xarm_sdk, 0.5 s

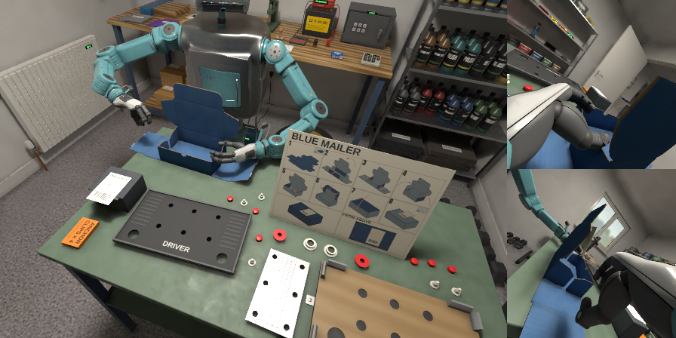R 543 -159 908, 18 49 -85, 31 80 52, 25, tips 16 19 107, 16 75 107, 7 43 74. L 568 138 894, -7 -99 -12, -99 8 -9, 53, tips 18 -14 124, 21 -81 125, 8 -83 125. Base. Camera 1263 419 1540, -70 -14 -70, -26 96 6
right.set_servo_cartesian([543.5, -159.0, 908.4, 148.7, -0.6, 159.0])
right.set_gripper_position(220)
right.move_thumb(16.2, 19.1, 106.5)
right.move_index(16.3, 74.6, 107.4)
right.move_middle(6.6, 43.4, 73.8)
left.set_servo_cartesian([568.3, 138.4, 893.5, -141.8, -81.4, -132.7])
left.set_gripper_position(469)
left.move_thumb(18.5, -14.0, 124.4)
left.move_index(21.0, -80.6, 125.4)
left.move_middle(7.7, -83.3, 124.9)
base.move(0.0, 0.0, 0.0)

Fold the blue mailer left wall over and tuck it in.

right.set_servo_cartesian([548.5, -206.2, 887.7, 131.1, -0.1, 151.6])
right.set_gripper_position(221)
right.move_thumb(16.2, 19.3, 106.5)
right.move_index(16.2, 74.7, 107.5)
right.move_middle(6.6, 43.4, 73.9)
left.set_servo_cartesian([567.6, 137.8, 884.5, -149.8, -82.1, -124.8])
left.set_gripper_position(475)
left.move_thumb(15.0, -12.9, 124.3)
left.move_index(21.0, -81.6, 125.4)
left.move_middle(4.6, -82.1, 124.9)
base.move(0.0, -0.1, 0.0)
